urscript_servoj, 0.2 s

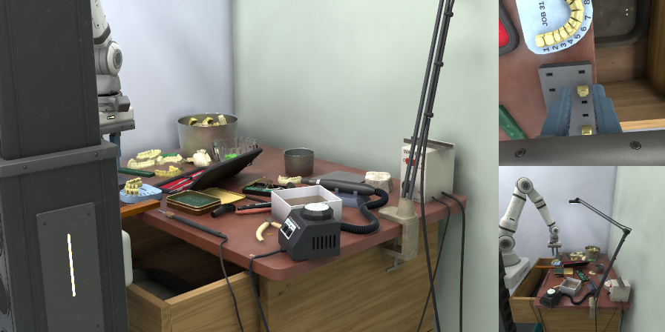R joints 52 19 134 0 26 -56, 286 -287 57, 0 0 -100, -8 100 0, 21. Torso joints 421. Base. Camera -1097 339 469, 78 -56 -27, -58 -81 -2
servoj([0.9060, 0.3365, 2.3471, 0.0025, 0.4580, -0.9841])
rq_move(205)
set_torso([0.421])
set_base([0.000, 0.000, 0.0000])

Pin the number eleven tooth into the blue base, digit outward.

servoj([0.9070, 0.3611, 2.3535, 0.0039, 0.4266, -0.9871])
